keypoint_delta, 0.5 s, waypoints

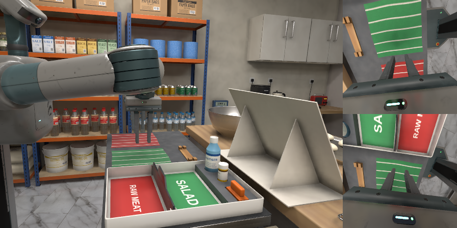R -103 263 852, -1 100 5, -97 0 -24, 34. L -154 264 1065, 1 100 -5, -97 0 -24, 35. Base. Camera 387, 0 18 98, 100 -3 0

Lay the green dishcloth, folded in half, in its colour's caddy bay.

R502611498500501500500501500 L502611499499499500499499500 B500500500
